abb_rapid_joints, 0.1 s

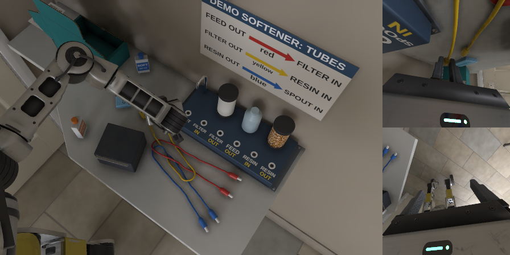R joints 108 45 -85 114 -71 101 -109, 371 -159 269, 0 0 -100, 0 -100 0, 110. L joints 91 58 -121 91 -116 97 138, 397 486 45, -22 67 -71, -97 -21 11, 15. Torso joints 442. Base. Camera 427 -75 1005, 7 44 -90, 99 -16 0
T_ROB_R: MoveAbsJ [107.9,45.2,-84.6,114.0,-70.8,101.1,-108.8], vmax, fine, tool0;
T_ROB_R: g_MoveTo 110.0;
T_ROB_L: MoveAbsJ [91.0,57.8,-121.0,90.5,-116.0,96.6,137.9], vmax, fine, tool0;
T_ROB_L: g_MoveTo 14.7;
Set_torso [441.7];
Set_base [0.0,0.0,0.0];

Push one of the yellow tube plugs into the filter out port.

T_ROB_R: MoveAbsJ [107.8,45.3,-84.6,114.0,-70.9,101.1,-108.8], vmax, fine, tool0;
T_ROB_L: MoveAbsJ [93.4,57.1,-121.2,91.8,-116.0,96.5,123.6], vmax, fine, tool0;
T_ROB_L: g_MoveTo 0.2;
Set_base [0.0,0.1,0.0];
